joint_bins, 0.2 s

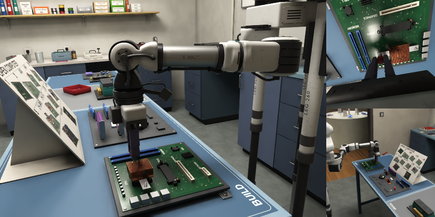R joints -69 95 87 79 86 93 164, 760 299 64, 0 0 -100, -11 99 0, 17. Torso joints 638. Base. Camera 805 848 335, -21 -93 -30, -97 23 -5

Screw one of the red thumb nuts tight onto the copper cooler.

128 128 128 128 128 128 128 75 128 128 128 128
